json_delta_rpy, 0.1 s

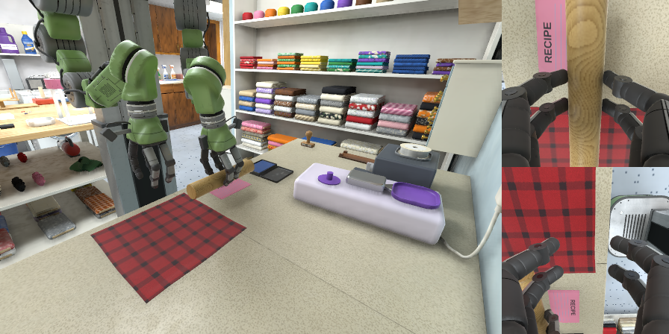R 391 -189 99, -1 0 -100, -100 0 1, 54, tips 18 -35 147, 18 35 147, -18 35 147, -18 -35 147. L 488 -40 78, 0 18 -98, 100 -1 0, 33, tips 18 24 146, 18 -25 146, -18 -25 146, -18 25 146. Base. Camera 911 -431 358, -59 70 -41, 76 65 1

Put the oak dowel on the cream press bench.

{"left": {"grip": 0.14}, "base": {"forward": -1.0, "left": -25.7, "turn_left": 0.1}}
